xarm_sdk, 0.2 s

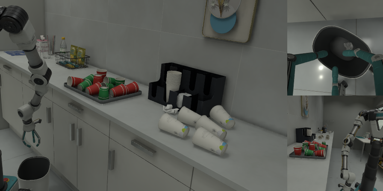R 430 -89 473, 26 -5 -97, -94 -25 -24, 42, tips 0 -27 199, 24 13 199, -23 14 200. Base. Camera -1335 -864 1486, 95 1 -31, 3 -100 8
arm.set_servo_cartesian([429.9, -88.9, 472.9, -166.2, -6.2, -76.6])
arm.set_gripper_position(204)
arm.move_thumb(0.0, -27.2, 199.3)
arm.move_index(24.2, 13.5, 199.5)
arm.move_middle(-23.5, 13.7, 199.7)
base.move(0.0, 0.0, 0.0)

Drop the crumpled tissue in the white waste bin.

arm.set_servo_cartesian([429.5, -89.6, 518.6, -168.1, -7.8, -76.9])
arm.set_gripper_position(206)
arm.move_thumb(0.0, -27.8, 200.1)
arm.move_index(24.5, 14.1, 199.6)
arm.move_middle(-23.3, 13.7, 199.7)
